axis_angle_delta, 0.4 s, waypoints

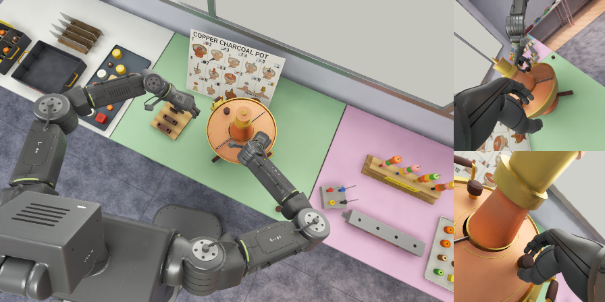R 502 -293 190, 0 0 -100, 94 -34 0, 28, tips 12 18 104, 20 59 105, 5 58 105, -8 35 47, -18 35 43. L 543 -9 263, -1 -9 -100, 8 99 -9, 37, tips 13 -15 104, 20 -64 105, 6 -65 105, -8 -33 55, -18 -33 50. Base. Camera 173 -245 1228, 26 6 -96, 22 -98 0

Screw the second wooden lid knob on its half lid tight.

right position: -0.2 -0.1 0.0; rotation: 0.00 0.01 1.00 50.1; gripper: 3.1; thumb: 0.0 -0.1 0.0; index: 0.0 0.2 0.0; middle: 0.0 0.2 0.0; ring: 0.0 -0.1 0.5; little: 0.0 -0.2 0.4
left position: 0.0 -0.1 0.0; rotation: 0.10 -0.99 -0.06 0.1; gripper: 3.7; thumb: 0.0 0.0 0.0; index: 0.0 0.0 0.0; middle: 0.0 0.0 0.0; ring: 0.0 0.0 0.0; little: 0.0 0.0 0.0
base: 0.0 0.0 0.0
